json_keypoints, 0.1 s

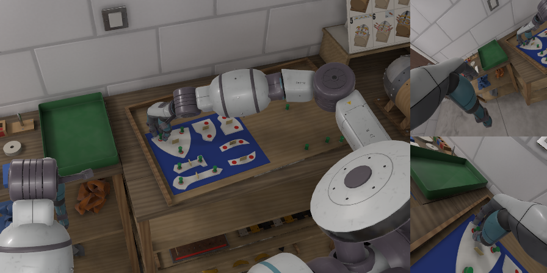R 899 161 44, 3 0 -100, 95 30 3, 17, tips 21 37 153, 35 77 156, 9 72 155. L 561 563 310, 0 0 -100, -100 0 0, 119, tips 21 14 152, 30 -130 154, 6 -130 154. Base. Camera -179 544 1221, 61 -32 -72, -45 -89 1
{"right": {"points": [895.3, 160.7, 163.5, 881.9, 155.7, 42.9, 916.8, 166.5, 44.2], "thumb": [20.9, 37.1, 153.3], "index": [34.5, 76.6, 155.8], "middle": [8.8, 71.5, 154.9]}, "left": {"points": [561.1, 562.5, 429.9, 491.6, 562.5, 309.9, 630.6, 562.5, 309.9], "thumb": [21.4, 13.5, 151.9], "index": [29.9, -129.6, 153.6], "middle": [5.8, -130.1, 154.5]}, "base": [0.0, 0.0, 0.000]}

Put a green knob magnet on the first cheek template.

{"right": {"points": [895.3, 160.7, 163.5, 880.2, 155.2, 42.9, 918.5, 167.1, 44.3], "thumb": [21.0, 36.7, 153.4], "index": [31.5, 83.6, 155.8], "middle": [8.8, 71.6, 154.9]}, "left": {"points": [561.1, 562.6, 429.8, 491.5, 562.6, 309.9, 630.5, 562.6, 309.8]}, "base": [0.1, -0.1, 0.000]}
